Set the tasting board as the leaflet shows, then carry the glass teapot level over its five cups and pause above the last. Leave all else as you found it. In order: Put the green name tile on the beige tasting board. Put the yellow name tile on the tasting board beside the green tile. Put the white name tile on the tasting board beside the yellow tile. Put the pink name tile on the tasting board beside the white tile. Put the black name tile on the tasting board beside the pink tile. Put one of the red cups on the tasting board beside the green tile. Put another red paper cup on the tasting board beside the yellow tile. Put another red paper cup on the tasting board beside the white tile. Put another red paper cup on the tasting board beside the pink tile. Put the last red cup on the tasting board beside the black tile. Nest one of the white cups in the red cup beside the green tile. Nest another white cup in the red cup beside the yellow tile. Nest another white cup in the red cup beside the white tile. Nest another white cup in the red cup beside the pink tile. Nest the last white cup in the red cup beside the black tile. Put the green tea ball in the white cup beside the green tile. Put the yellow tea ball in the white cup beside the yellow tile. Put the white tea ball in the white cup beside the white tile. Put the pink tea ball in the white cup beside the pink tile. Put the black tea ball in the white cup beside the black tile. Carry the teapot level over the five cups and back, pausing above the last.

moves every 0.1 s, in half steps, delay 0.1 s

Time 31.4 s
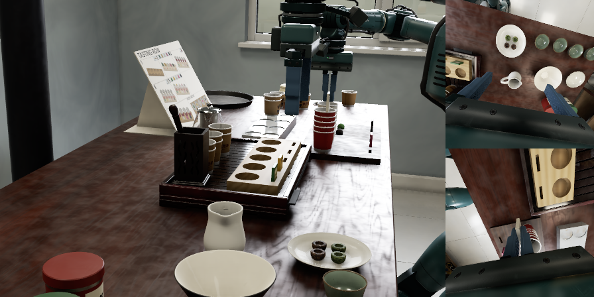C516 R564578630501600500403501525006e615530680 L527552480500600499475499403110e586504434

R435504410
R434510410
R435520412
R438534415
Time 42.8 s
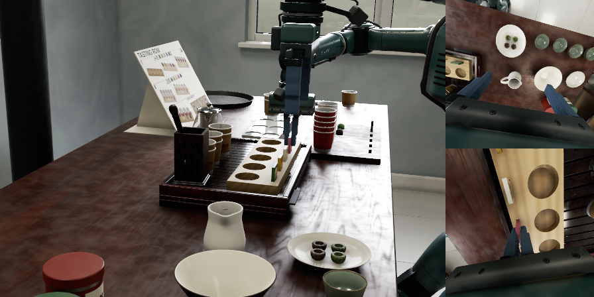C516 R540604609500600500403500526006e591540663 L527552479500600499475499403110e586505434

hold
hold
hold
R502504499500500500518
hold
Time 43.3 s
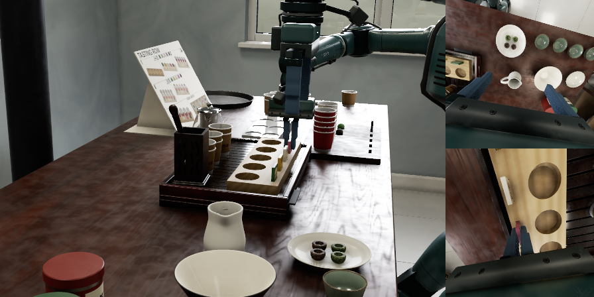C516 R540605609500600500403500526006e591541663 L528552479500600499475499403110e586505434

hold
hold
hold
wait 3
R498474501
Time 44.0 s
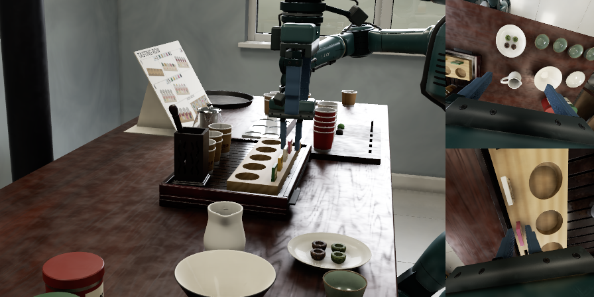C516 R540605609500600500403500526024e591541663 L527552479500600499475499403110e586505434

R503450505
R523440531
R545444562
R557450581
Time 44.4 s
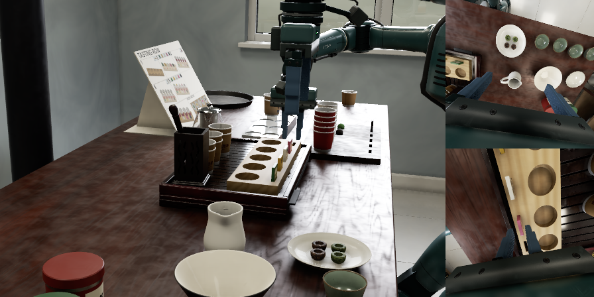C516 R544595613500600500403500526024e598536669 L527552479501600499475500403110e586505434

R561456583
R564464584
R565472586
R565480588
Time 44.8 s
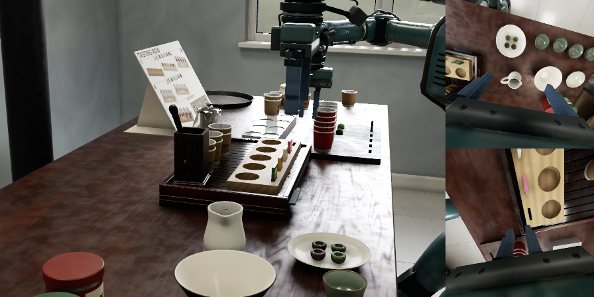C516 R557587631500600500403500525024e617533681 L527552479501600499475500403110e586505434

R566488590
R566496590
R566500590
R565502590
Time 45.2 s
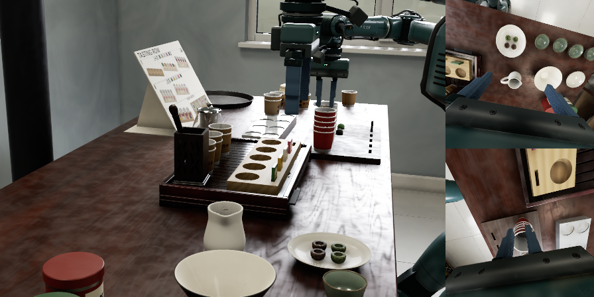C516 R571584650499600500403500525024e640534686 L527552479500600499475500403110e586505434

R566504590
R566504590
R566504590
R565504590
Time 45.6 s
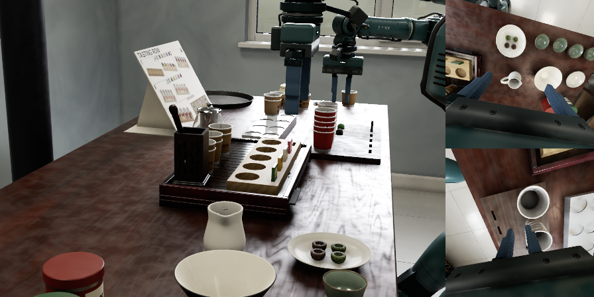C516 R585585670500600500403500525024e661536685 L527552479500600499475500403110e586505434

R565506590
R565510588e564510480 Le500500500
R565516588e555512481
R564524589e546506481
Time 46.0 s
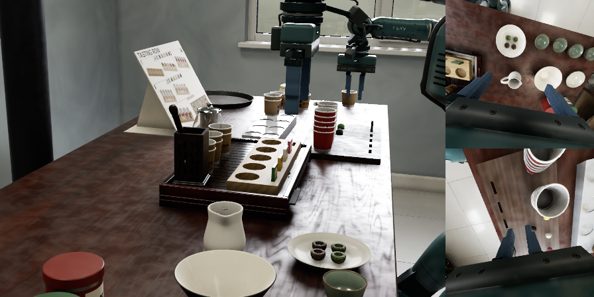C516 R599587689500600499403500525024e675537680 L527552479500600499475500403110e586505434

R565530586e540502482
R561536583e530504484
R560542582
R558548578
